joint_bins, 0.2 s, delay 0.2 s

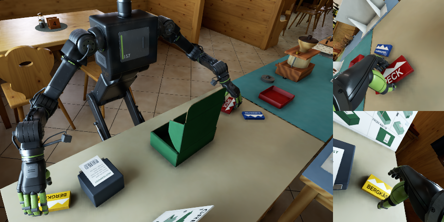R joints 2 43 26 95 34 -76 9, 426 -568 836, -1 -1 -100, 90 -43 0, 91, tips 15 -7 124, 21 100 125, 4 99 125, -13 100 122, -28 99 105. L joints -1 53 -6 113 26 -74 38, 431 413 800, -4 11 -99, -96 -29 1, 53, tips 16 -16 125, 21 -84 125, 4 -84 125, -13 -83 122, -28 -80 109. Torso joints 399. Base. Camera 951 -542 1517, -58 53 -62, 64 77 6

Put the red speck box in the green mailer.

128 128 128 128 128 128 128 242 128 128 128 128 128 128 128 128 128 128 128 128 128 128 128 145 126 121 141 138 103 130 100 129 115 122 128 134 126 128 131 127 128 130 127 128 128 128 128 128 128 128
